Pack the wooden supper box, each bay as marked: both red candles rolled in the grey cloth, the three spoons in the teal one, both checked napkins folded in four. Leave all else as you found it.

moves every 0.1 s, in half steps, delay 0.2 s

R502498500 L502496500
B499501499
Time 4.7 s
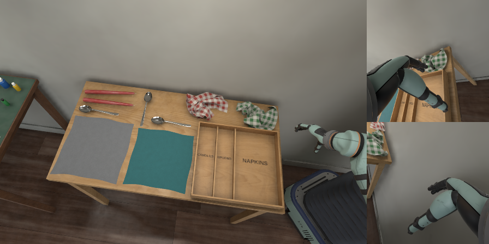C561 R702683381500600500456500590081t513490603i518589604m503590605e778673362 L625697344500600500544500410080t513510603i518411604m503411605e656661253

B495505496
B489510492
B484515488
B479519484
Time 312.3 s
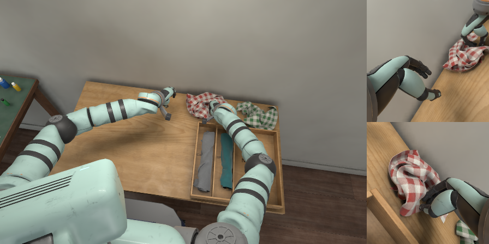C561 R543740395499600505490495599011t513529604i517552605m504552605e564667305 L493711393509598519455521413039t512487605i517435605m503434605e411665333

Rt500499501
R498494496t500499501
hold
hold
Rt500504500i500498500m500498500
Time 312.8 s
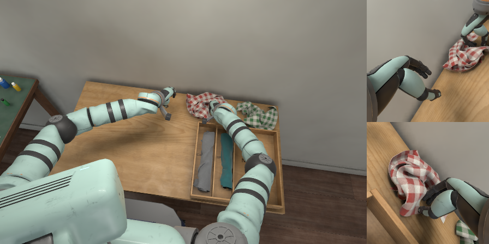C561 R543740395499600505490495599014t512526605i517552605m504552605e565667305 L493711393509598519455521413039t512487605i517435605m503434605e411665333

Rt500506500i500496500m500495500
Rt500506500
Rt500506500i500496500m500495500
Rt500506500i500496500m500495500
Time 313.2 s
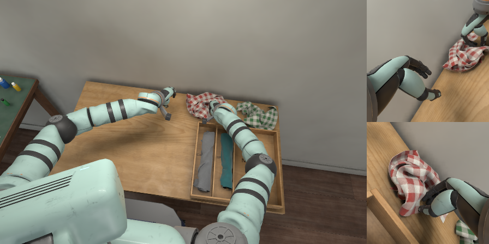C561 R543740395499600505490495599008t513529605i517550605m504550605e565667305 L493711393509598519455521413039t512487605i517435605m503434605e411665333

Rt500506500i500496500m500495500
Rt500506500i500495500m500495500
Rt500506499i500495500m500495500
Ri500494499m500495500
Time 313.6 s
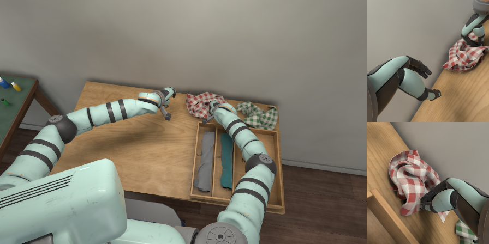C561 R543740395499600505490495599000t512536605i518546606m504543605e565667305 L493711393509598519455521413039t512487605i517435605m503434605e411665333

Ri500493498m500495499
Rt501511497m500497498
Rt503523492i498487495m501494496
Rt504533484i497481491m501491494
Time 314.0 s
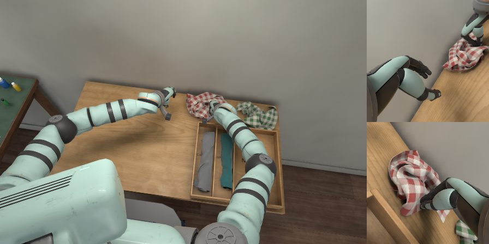C561 R543740395499600505490495599000t512536606i518543606m503540606e565667305 L493711393509598519455521413039t512487605i517435605m503434605e411665333

Rt505534482i498479489m501490494
Rt506533483
hold
hold
